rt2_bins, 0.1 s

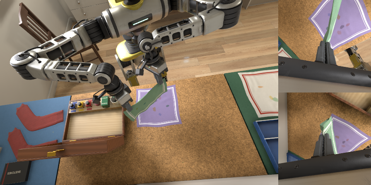R 410 -208 216, 29 9 -95, -90 -30 -31, 2. L 351 -28 218, 30 8 -95, -91 -29 -31, 2. Base. Camera 685 -173 793, -49 5 -87, 38 91 -16

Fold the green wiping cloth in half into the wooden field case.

0 128 128 128 128 128 128 255 128 128 128 128 128 128 255 128 128 128
